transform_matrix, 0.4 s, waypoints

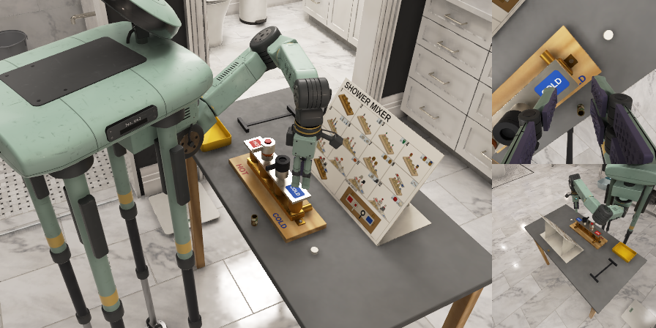R 351 -344 197, 0 1 -100, -87 -49 -1, 36. Base. Camera -420 -903 1022, 55 54 -64, 70 -71 0
matrix: 0.489 -0.873 0.002 0.351 -0.873 -0.489 0.009 -0.344 -0.007 -0.006 -1.000 0.197; gripper: 0.036
base: 0.000 0.000 0.000

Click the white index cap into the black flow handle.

matrix: 0.366 -0.931 0.002 0.323 -0.931 -0.366 -0.004 -0.415 0.004 0.000 -1.000 0.143; gripper: 0.041
